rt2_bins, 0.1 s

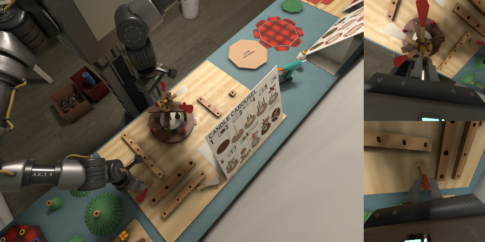R 485 -391 85, 24 5 -97, 95 18 25, 26. L 358 -85 275, 8 -1 -100, 18 -98 3, 11. Base. Camera 712 -303 877, -31 28 -91, 77 63 -7

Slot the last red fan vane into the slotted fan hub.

0 128 128 128 128 128 128 195 126 128 125 129 132 141 255 128 128 128
